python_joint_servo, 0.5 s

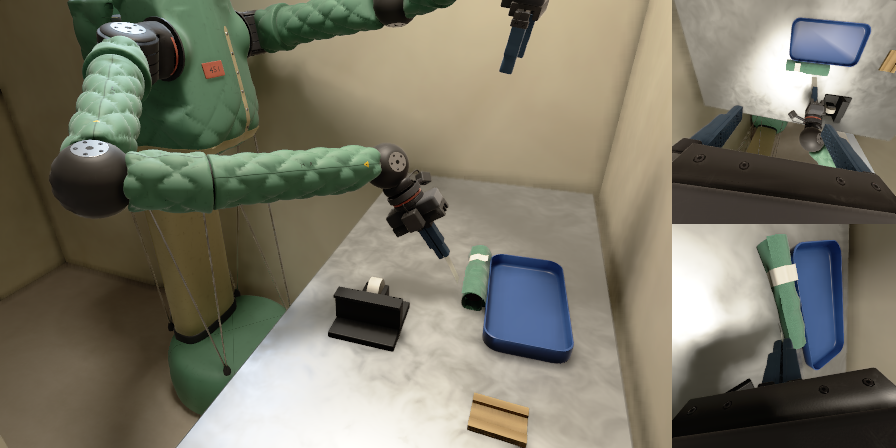R joints 72 51 -86 104 48 -61 -34, 875 -252 96, 57 7 -82, 82 9 57, 1. L joints 99 -5 -76 39 89 -115 46, 948 -143 453, -18 8 -98, -1 -100 -8, 110. Torso joints 751. Base. Camera 1059 -1034 579, -42 78 -47, 89 46 -4
right.servo_j([1.260, 0.890, -1.496, 1.822, 0.830, -1.068, -0.587])
right.gripper.move(0.001)
left.servo_j([1.725, -0.090, -1.325, 0.679, 1.559, -2.008, 0.802])
left.gripper.move(0.110)
torso.move(0.751)
base.move(0.000, 0.000, 0.000)

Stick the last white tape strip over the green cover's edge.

right.servo_j([1.243, 0.881, -1.500, 1.805, 0.811, -1.047, -0.583])
right.gripper.move(0.000)
left.servo_j([1.725, -0.090, -1.325, 0.681, 1.559, -2.009, 0.803])
